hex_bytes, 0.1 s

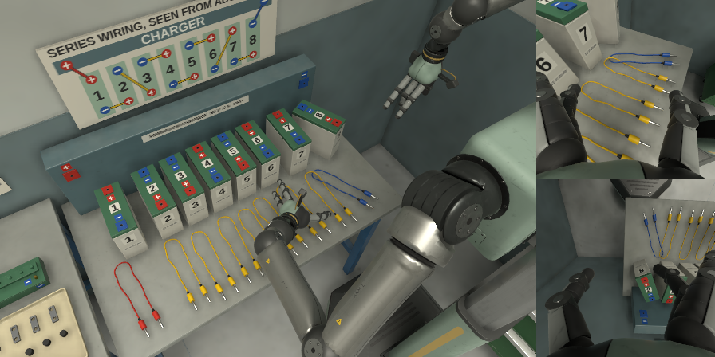R 447 790 843, 0 100 -1, -78 0 -62, 87, tips 0 -57 145, 23 103 129, 0 48 146, -23 103 129. L 144 1039 633, 41 53 74, 85 7 -52, 126, tips 0 76 145, 23 -103 129, 0 -74 147, -23 -103 129. Base. Camera 1918, 2 82 57, 100 -2 0

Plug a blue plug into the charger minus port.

7FD88E9227E17FC7C070A8008207FD8008008008007D87BC800800800800800800800800800000800800800800800800800800800800800800800800800
